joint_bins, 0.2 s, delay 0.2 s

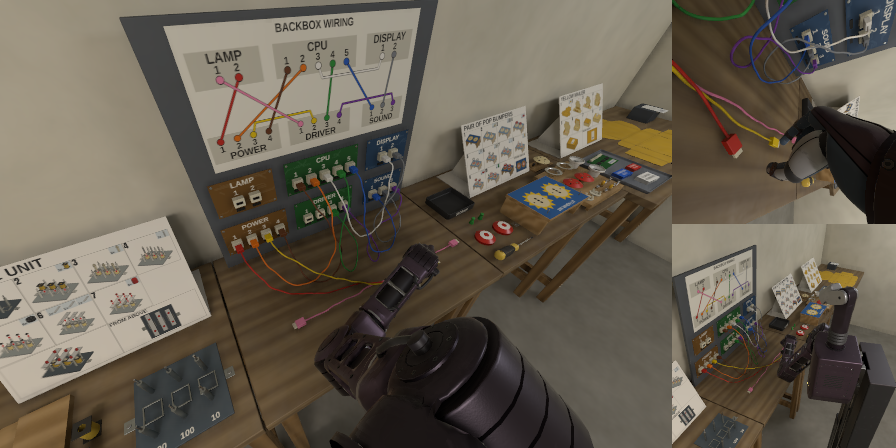R joints 28 3 86 95 -17 -54 -56, 248 -592 946, -32 -33 -89, 69 -73 2, 17, tips 12 19 105, 13 60 105, 5 36 62, -8 34 55, -18 33 50. Torso joints 851. Base. Head -47 43. Camera 106 -64 1578, 49 -54 -68, -74 -68 0

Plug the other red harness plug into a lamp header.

128 128 128 128 128 128 128 54 128 128 128 128 128 128 128 128 128 128 128 128 128 128 128 128 128 128 128 128 128
